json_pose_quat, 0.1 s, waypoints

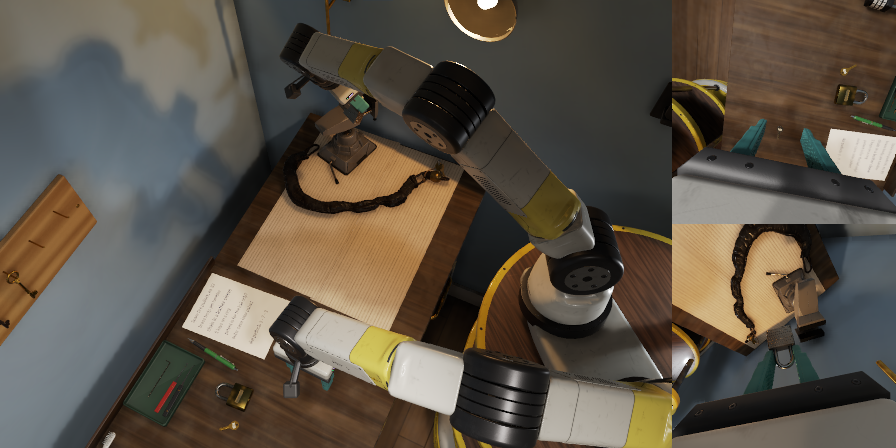R 316 -675 289, -44 -19 -88, 27 -96 7, 31. L 595 -171 135, 0 0 -100, 69 -72 0, 60. Camera 619 198 1313, -13 -49 -86, -94 32 -4
{"right": {"position": [0.316, -0.675, 0.289], "rotation": [0.067, 0.961, 0.123, -0.238], "gripper": 0.031}, "left": {"position": [0.595, -0.171, 0.135], "rotation": [0.002, 0.928, 0.374, 0.000], "gripper": 0.060}}

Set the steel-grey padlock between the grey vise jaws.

{"right": {"position": [0.285, -0.711, 0.285], "rotation": [0.119, 0.953, 0.097, -0.259], "gripper": 0.000}, "left": {"position": [0.598, -0.168, 0.142], "rotation": [0.001, 0.926, 0.378, 0.001]}}
